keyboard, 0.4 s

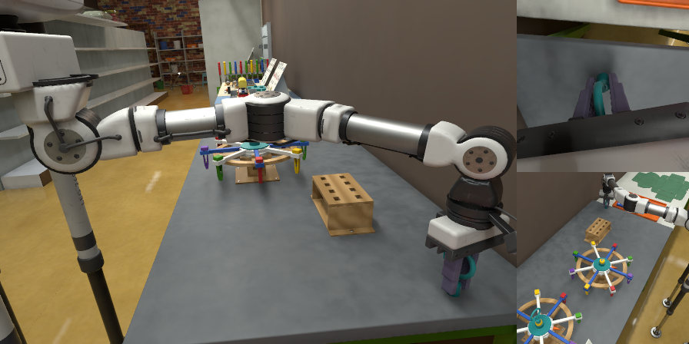R 300 379 427, -1 100 1, -93 -1 -36, 19. Base. Camera 402, -2 36 93, 100 6 0

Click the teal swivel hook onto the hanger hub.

> a16 r30 w29 e1 x19
